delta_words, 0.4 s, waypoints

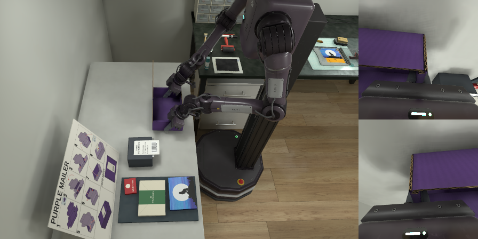R -14 1126 1042, -51 86 -2, 6 1 -100, 9. L -2 1124 818, -51 86 -3, 6 0 -100, 9. Base. Camera 1157, 4 79 61, 100 -5 0

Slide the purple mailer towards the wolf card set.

R right 14 down 12 near 30 cw 1 open 21 L right 9 down 12 near 29 cw 1 open 21 B500500500
